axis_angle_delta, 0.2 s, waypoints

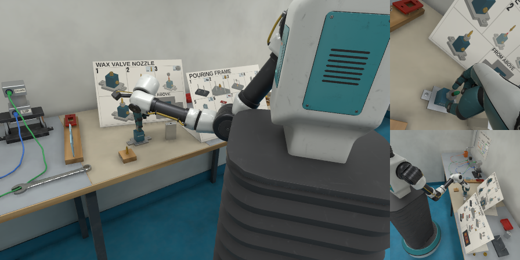R 533 -327 895, 1 1 -100, 58 -82 -1, 16, tips 15 25 124, 15 68 125, 6 43 74, -10 40 66, -22 40 58. Base. Camera 130 533 1382, 17 -87 -47, -97 -22 5

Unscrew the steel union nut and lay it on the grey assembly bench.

position: 0.0 0.0 -0.1; rotation: -0.03 0.03 -1.00 27.5; thumb: 0.0 0.0 0.0; index: 0.0 0.0 0.0; middle: 0.0 0.0 0.0; ring: 0.0 0.0 0.0; little: 0.1 0.0 0.1
base: 0.0 0.0 0.0
